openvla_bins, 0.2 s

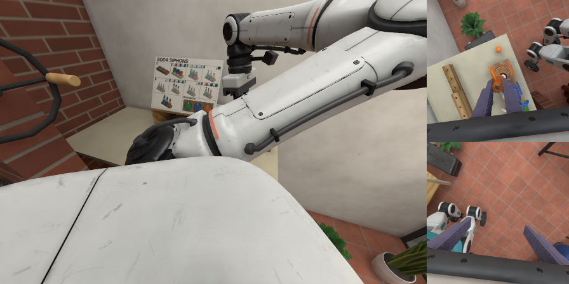R 257 429 -164, 0 79 62, 19 61 -77, 128. L 98 -58 489, 14 83 55, -54 53 -65, 22. Base. Head 79 38. Camera 533, 0 -78 -62

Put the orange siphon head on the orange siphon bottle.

128 128 128 128 128 128 255 126 133 120 128 122 123 21 128 128 128 128 128
